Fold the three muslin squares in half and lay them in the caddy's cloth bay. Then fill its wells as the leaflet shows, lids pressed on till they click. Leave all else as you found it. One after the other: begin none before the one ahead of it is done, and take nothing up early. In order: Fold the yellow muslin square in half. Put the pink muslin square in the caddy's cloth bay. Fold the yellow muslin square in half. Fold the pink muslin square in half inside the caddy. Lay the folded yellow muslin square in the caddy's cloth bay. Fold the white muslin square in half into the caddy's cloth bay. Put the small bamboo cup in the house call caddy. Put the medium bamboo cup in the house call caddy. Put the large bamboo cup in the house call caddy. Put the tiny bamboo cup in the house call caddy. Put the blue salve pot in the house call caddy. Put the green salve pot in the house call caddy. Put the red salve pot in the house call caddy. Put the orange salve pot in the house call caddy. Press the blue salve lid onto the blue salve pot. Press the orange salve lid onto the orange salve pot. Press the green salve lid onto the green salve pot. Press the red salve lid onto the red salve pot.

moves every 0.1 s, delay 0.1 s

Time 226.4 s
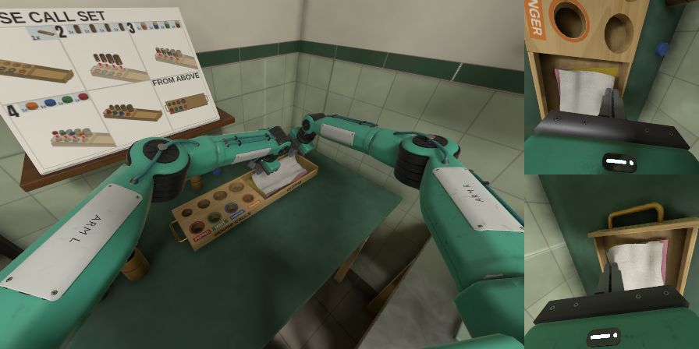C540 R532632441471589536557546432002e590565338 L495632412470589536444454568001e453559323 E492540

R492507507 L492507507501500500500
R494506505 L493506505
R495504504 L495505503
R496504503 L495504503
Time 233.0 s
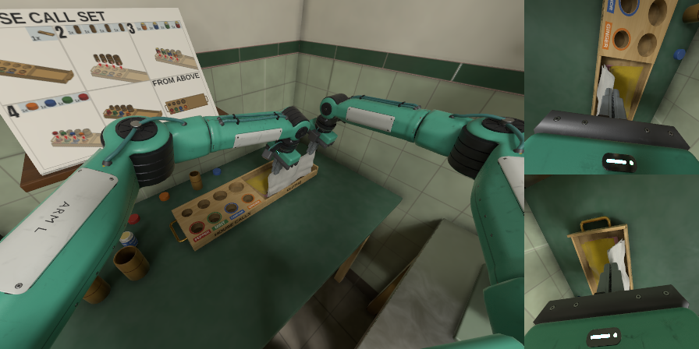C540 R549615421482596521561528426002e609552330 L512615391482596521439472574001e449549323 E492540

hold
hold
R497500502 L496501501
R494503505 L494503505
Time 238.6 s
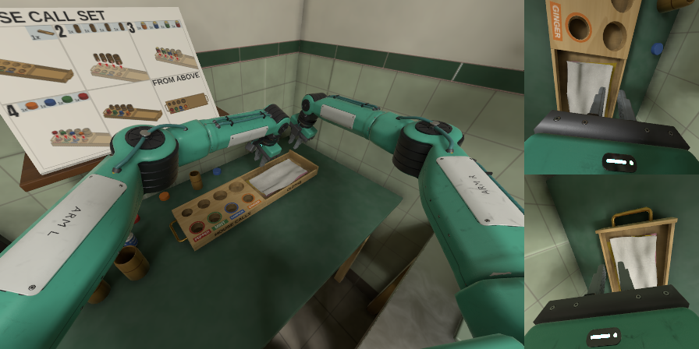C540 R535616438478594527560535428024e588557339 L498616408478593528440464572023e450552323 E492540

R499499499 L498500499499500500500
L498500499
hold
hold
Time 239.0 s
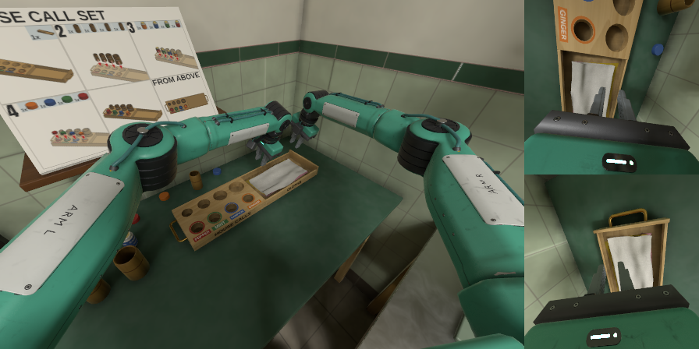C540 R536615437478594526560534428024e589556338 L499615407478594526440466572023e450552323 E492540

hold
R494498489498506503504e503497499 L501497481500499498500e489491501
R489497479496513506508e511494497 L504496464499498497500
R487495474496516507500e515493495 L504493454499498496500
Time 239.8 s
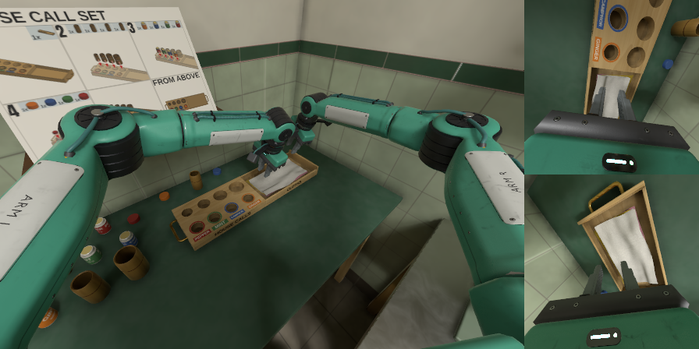C540 R530614426475593526535533413035e598551335 L502613387483595525436470571023e435544323 E492540

R487496475495516507504 L506494454498498497500e486490497
R486495474495515507500 L506494454498498497500e487492497
R487496475495515506504 L506494454499498496500e488496498
R487497476496515506500 L505495456499498496500e489497498
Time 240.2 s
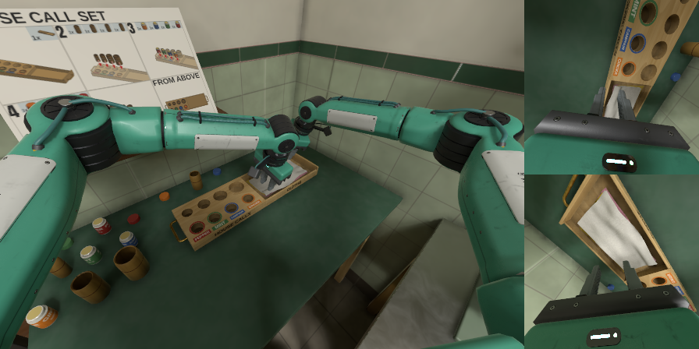C540 R525613416472592525511530405043e603549333 L505611368487597523432475569023e428539321 E492540

R487496476496516507503 L505495456498498496500e492496498
R487496475495516507500 L506495455498498497500e494495498
R487496476495515506504 L507495455499498497500e495495498
R487496476495515506500 L506495455499499496500e496496498
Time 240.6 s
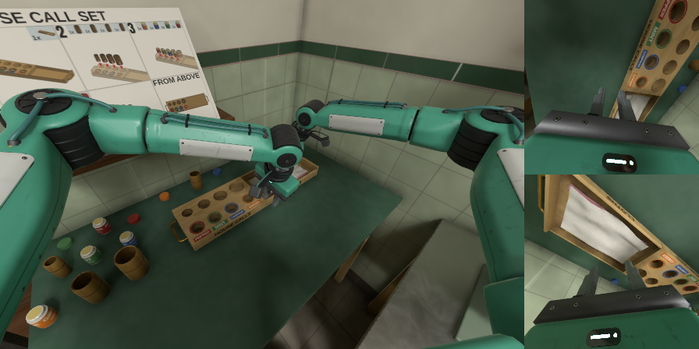C540 R520612406469591526486523404050e607547331 L508610350492597521429480568023e424537320 E492540

R487497475495516507504 L505494456498499496500
R487496476495516507500 L505494456498498497500
R487496476495515507504 L506495456499498497500
R487496476495515506500e500494499 L506495455499498496500
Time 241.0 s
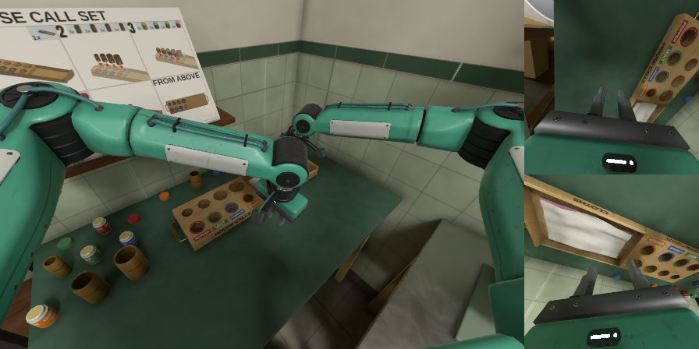C540 R515611396467590528463514408058e609545329 L511608332497598519427485566023e423534319 E492540

R487497475495516506503e499492499 L506495456499498496500
R486496476496516506500 L506494456499498497500
R488496477496514506500 L505495458498498497500e507496500
R493498485497509504500 L503497473e504497500
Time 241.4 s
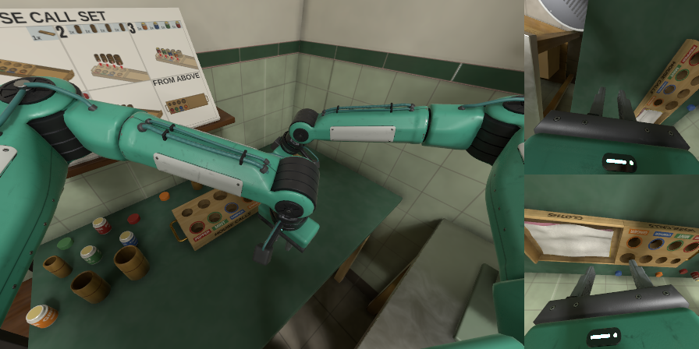C540 R510610387465589530442504419065e610541328 L514606314501598518424489564023e425532319 E492540

R497499494
hold
hold
hold
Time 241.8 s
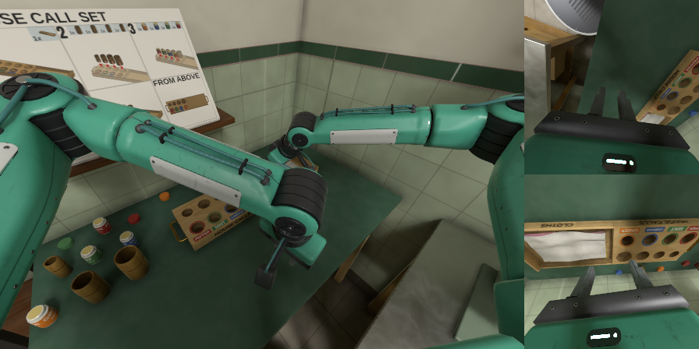C540 R508609383464588530435500424065e610541328 L515605307503599517423491564023e426531319 E492540

hold
hold
L500500499
hold
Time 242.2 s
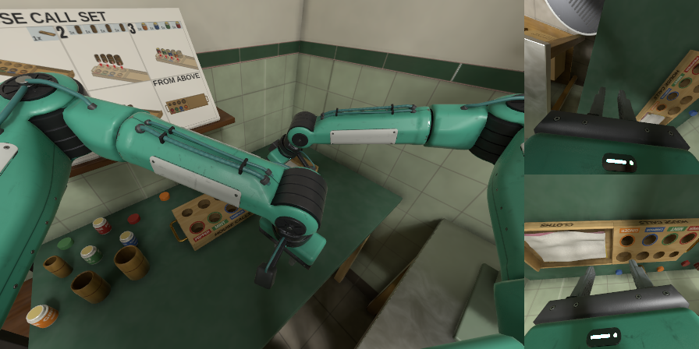C540 R508609383464588530436500424065e610541328 L515605307503599517423491564023e426531319 E492540

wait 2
R500499499
B500500501
R502499499500501500500 B500500502
R503499498 B500500504
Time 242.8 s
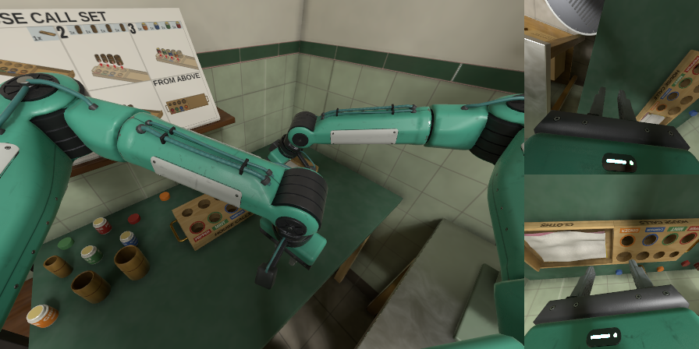C540 R508609383464588530435500424065e610541328 L516605307503599517423491564023e427532319 E492540

R505499498500501500500 B500500505
R506499498500501500500 B500500506
R507499499500501500500 B500500507
R508499499500502500500 B500500508
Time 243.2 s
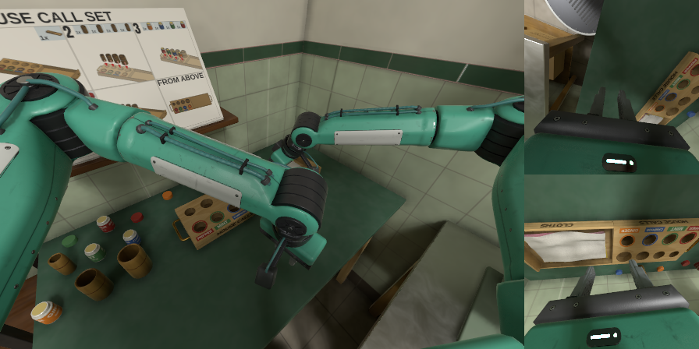C540 R511609383465588531434500425065e612541327 L516605307503599517423491564023e427532319 E492540

R510499498 B500500509
R512499498501502500500 B500500510
R513498498501502500500 B500500511
R514499497500503500500 B500500513
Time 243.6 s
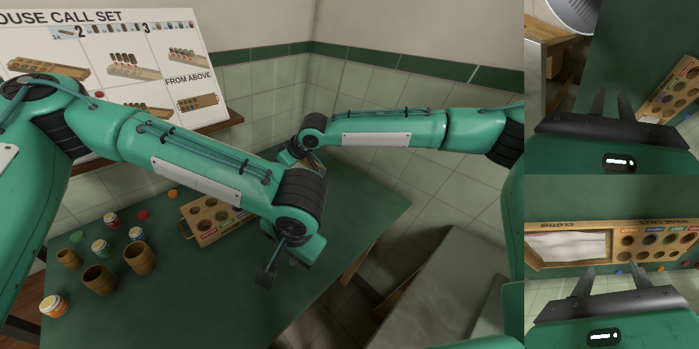C540 R515610383465588532432500427065e616542325 L516605307503599517423491564023e427532319 E492540

R514499497 B500500514
R515499498500503499500e510499493 B500500515
R517498497500503499500e510498492 B500500515
R518499496500503500500e512500491 B500500516
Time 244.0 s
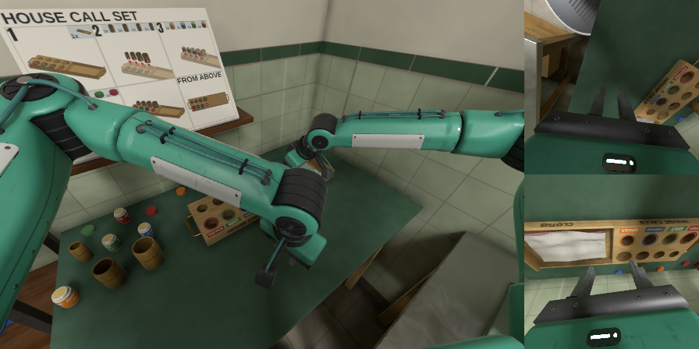C540 R522609382467588533429500429065e621542321 L515605307503599517423491564023e427531319 E492540

R519499496500504500500 B500500517
R520499496500504500500 B500500519
R521499495500504500500 B500500519
R522499495500504500500 B500500520
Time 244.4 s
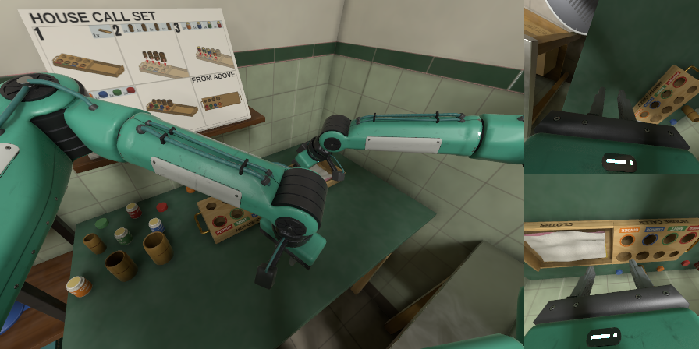C540 R531610381469588535426500433065e627542317 L515606307503599517423491564023e427532320 E492540

R522499494500504500500 B500500520
R523499494500504500500 B500500522
R524499494500504499500e515501485 B500500522
R524499493500504499500e515500484 B500500523
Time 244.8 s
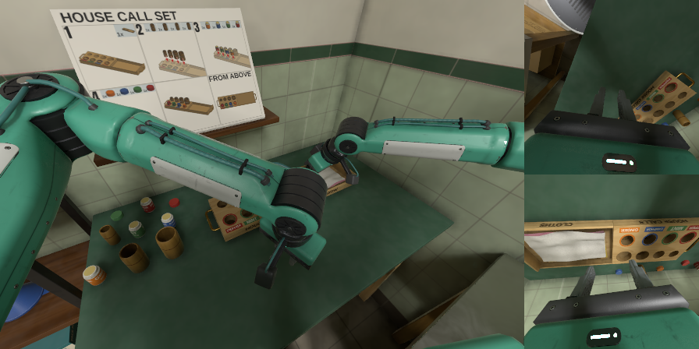C540 R541610379471588537422500438065e634544310 L515606307503599517423491564023e427532320 E492540

R524499492500505500500 B500500523
R526499491500505500500 B500500524
R526499491500505500500 B500500524
R526499491500505500500 B500500524
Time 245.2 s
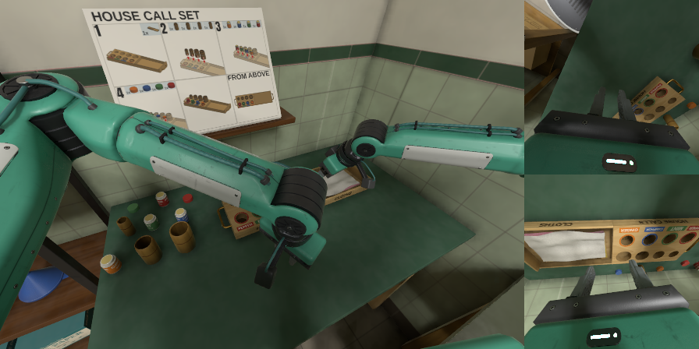C540 R552609376473588539418500443065e641545302 L515605307503599517423491564023e427532320 E492540

R525499490500505500500 B500500524
R526499489500505499500 B500500525
R527499488500505499500 B500500526
R527498488500505500500e514504476 B500500526
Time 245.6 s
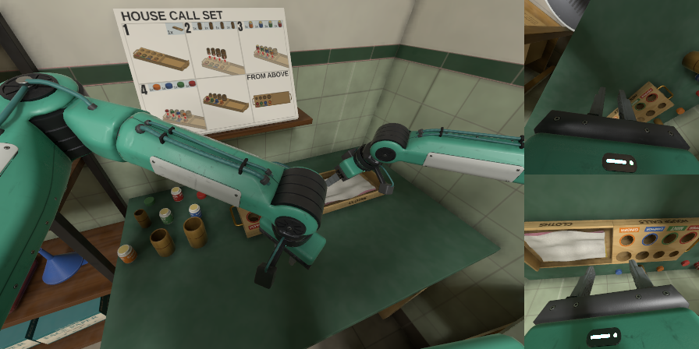C540 R563609373476588541414500449065e648548293 L515605307503599517423491564023e427532320 E492540

R527498488500505500500 B500500526
R526498487500505500500 B500500526
R526499486500505500500 B500500525
R526499486500505500500 B500500526
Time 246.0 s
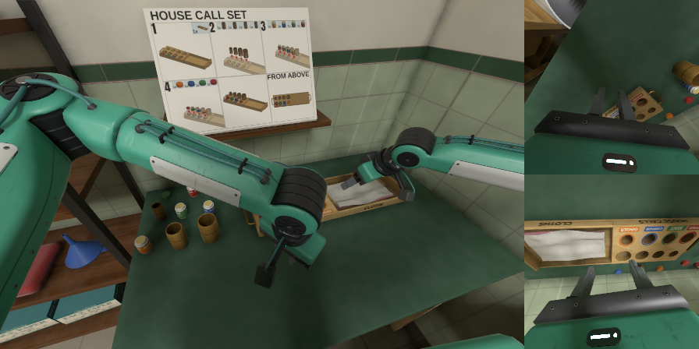C540 R575609368479588542410500456065e654551282 L515605307503599517423491564023e427532320 E492540

R525499485500505500500 B500500526
R525499485500505499500 B500500526
R524499485500505499500 B500500525
R524499485500505500500 B500500525
